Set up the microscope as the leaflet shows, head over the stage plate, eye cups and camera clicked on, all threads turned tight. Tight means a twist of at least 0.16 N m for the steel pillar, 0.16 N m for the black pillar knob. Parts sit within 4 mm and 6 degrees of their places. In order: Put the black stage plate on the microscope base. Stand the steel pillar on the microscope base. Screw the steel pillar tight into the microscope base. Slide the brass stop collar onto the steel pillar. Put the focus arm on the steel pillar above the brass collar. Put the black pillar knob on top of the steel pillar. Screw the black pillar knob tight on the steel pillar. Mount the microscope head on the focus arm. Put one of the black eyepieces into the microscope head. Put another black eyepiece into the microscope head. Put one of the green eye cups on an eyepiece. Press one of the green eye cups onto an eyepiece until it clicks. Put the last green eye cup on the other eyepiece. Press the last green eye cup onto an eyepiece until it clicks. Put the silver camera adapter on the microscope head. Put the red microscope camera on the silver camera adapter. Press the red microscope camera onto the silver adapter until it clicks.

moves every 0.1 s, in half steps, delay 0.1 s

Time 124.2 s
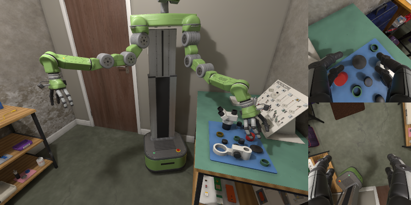C525 R353588449504599486413511549126t518426647i518574647m482574647r482426647e411535505 L628618406533582453418500443078t518547647i518453647m482453647r482547647e583557509

hold
B501502500
B501504500
B501504500
hold
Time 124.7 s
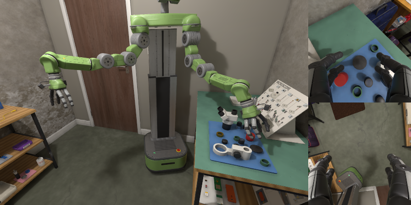C525 R354588449504599486413511549126t518426647i518574647m482574647r482426647e412535505 L629618406533582453418500443078t518547647i518453647m482453647r482547647e584557509

hold
hold
hold
hold
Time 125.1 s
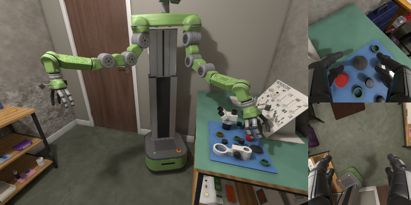C525 R354588449504599486413511549126t518426647i518574647m482574647r482426647e412535505 L629618406533582453418500443078t518547647i518453647m482453647r482547647e585557509

hold
hold
L503518499
L502540497
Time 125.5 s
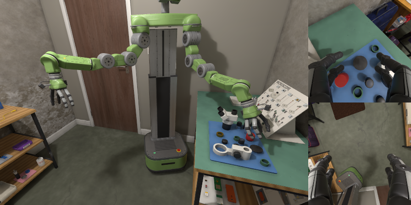C525 R354588449504599486413511549126t518426647i518574647m482574647r482426647e412535505 L629618406533582453418500443078t518547647i518453647m482453647r482547647e585557509

L502558494
L504562491
L507556490498500499500
L508546491
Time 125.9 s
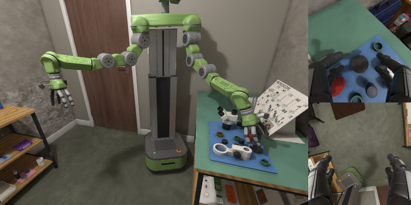C525 R354588449504599486413511549126t518426647i518574647m482574647r482426647e412535505 L630628404533582453418500442078t518547647i518453647m482453647r482547647e586558505

L507536493
L506528495
L504518498
L503510502
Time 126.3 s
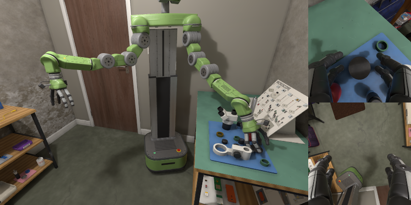C525 R354588449504599486413511549126t518426647i518574647m482574647r482426647e412535505 L631638402533582453418500442078t518547647i518453647m482453647r482547647e587557500

hold
L501500503
hold
L501498503
